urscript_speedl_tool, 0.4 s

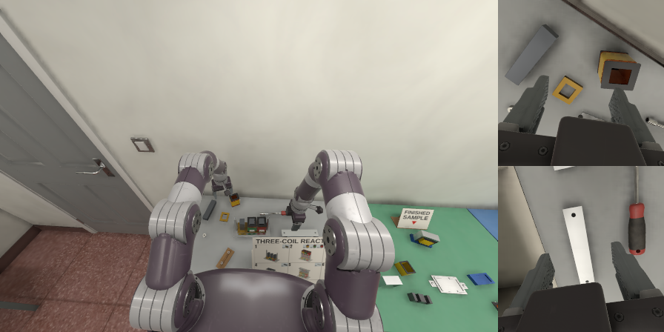R 215 770 379, -1 100 0, -1 0 100, 72. L -144 778 540, -2 100 2, 96 1 28, 76. Base. Camera 905, 0 71 70, 100 0 0

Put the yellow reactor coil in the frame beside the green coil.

speedl(in_tool([-0.125, -0.008, -0.001, 0.00, 0.00, 0.00]), a=5) # right
rq_move(60) # right
speedl(in_tool([0.008, 0.133, 0.054, 0.00, 0.00, -0.21]), a=5) # left
rq_move(49) # left
set_base([0.000, 0.000, 0.000])
